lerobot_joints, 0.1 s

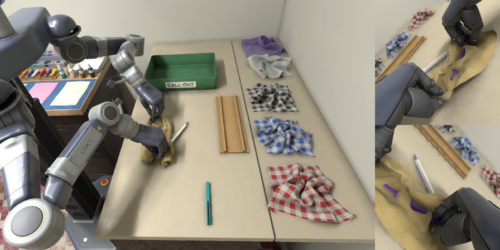R joints 51 74 -90 124 46 -78 59, 428 -118 18, 0 0 -100, 97 24 0, 4, tips 15 39 123, 22 57 126, 4 58 126, -13 51 122, -27 53 109. L joints 44 71 -87 125 47 -73 52, 400 38 33, 2 -11 -99, -86 50 -7, 0, tips 13 -43 124, 21 -50 126, 5 -50 127, -12 -47 121, -28 -49 109. Torso joints 562. Base. Camera 602 -637 641, -7 71 -70, 100 4 -7
{"right_j1.pos": 51.4, "right_j2.pos": 74.3, "right_j3.pos": -90.1, "right_j4.pos": 124.1, "right_j5.pos": 45.5, "right_j6.pos": -78.4, "right_j7.pos": 58.6, "right_grip.pos": 4, "right_thumb_x.pos": 15.4, "right_thumb_y.pos": 38.9, "right_thumb_z.pos": 123.4, "right_index_x.pos": 21.7, "right_index_y.pos": 57.0, "right_index_z.pos": 125.6, "right_middle_x.pos": 4.0, "right_middle_y.pos": 57.9, "right_middle_z.pos": 125.9, "right_ring_x.pos": -12.6, "right_ring_y.pos": 50.9, "right_ring_z.pos": 121.6, "right_little_x.pos": -27.4, "right_little_y.pos": 52.8, "right_little_z.pos": 109.4, "left_j1.pos": 43.8, "left_j2.pos": 70.7, "left_j3.pos": -87.5, "left_j4.pos": 125.5, "left_j5.pos": 46.9, "left_j6.pos": -72.7, "left_j7.pos": 52.2, "left_grip.pos": 0, "left_thumb_x.pos": 12.9, "left_thumb_y.pos": -42.8, "left_thumb_z.pos": 123.6, "left_index_x.pos": 21.5, "left_index_y.pos": -49.8, "left_index_z.pos": 125.5, "left_middle_x.pos": 4.6, "left_middle_y.pos": -50.1, "left_middle_z.pos": 126.7, "left_ring_x.pos": -12.1, "left_ring_y.pos": -46.7, "left_ring_z.pos": 121.5, "left_little_x.pos": -28.1, "left_little_y.pos": -48.7, "left_little_z.pos": 109.3, "t1.pos": 561.8, "forward.pos": 0.0, "left.pos": 0.0, "turn_left.pos": 0.0}

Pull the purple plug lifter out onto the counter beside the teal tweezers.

{"right_j1.pos": 51.4, "right_j2.pos": 74.3, "right_j3.pos": -90.1, "right_j4.pos": 124.0, "right_j5.pos": 45.5, "right_j6.pos": -78.4, "right_j7.pos": 58.6, "right_grip.pos": 0, "right_thumb_x.pos": 18.1, "right_thumb_y.pos": 61.7, "right_thumb_z.pos": 113.4, "right_index_x.pos": 20.3, "right_index_y.pos": 43.6, "right_index_z.pos": 120.2, "right_middle_x.pos": 4.4, "right_middle_y.pos": 48.8, "right_middle_z.pos": 121.8, "right_ring_x.pos": -12.6, "right_ring_y.pos": 50.8, "right_ring_z.pos": 121.6, "right_little_x.pos": -27.0, "right_little_y.pos": 52.4, "right_little_z.pos": 109.4, "left_j1.pos": 43.8, "left_j2.pos": 70.7, "left_j3.pos": -87.5, "left_j4.pos": 125.4, "left_j5.pos": 47.0, "left_j6.pos": -72.6, "left_j7.pos": 52.1, "left_grip.pos": 0, "left_thumb_x.pos": 20.3, "left_thumb_y.pos": -78.5, "left_thumb_z.pos": 102.7, "left_index_x.pos": 18.6, "left_index_y.pos": -27.6, "left_index_z.pos": 113.9, "left_middle_x.pos": 5.0, "left_middle_y.pos": -36.4, "left_middle_z.pos": 119.0, "left_ring_x.pos": -12.1, "left_ring_y.pos": -47.5, "left_ring_z.pos": 121.7, "left_little_x.pos": -27.9, "left_little_y.pos": -49.4, "left_little_z.pos": 109.3, "t1.pos": 561.7, "forward.pos": 0.0, "left.pos": 0.0, "turn_left.pos": 0.0}
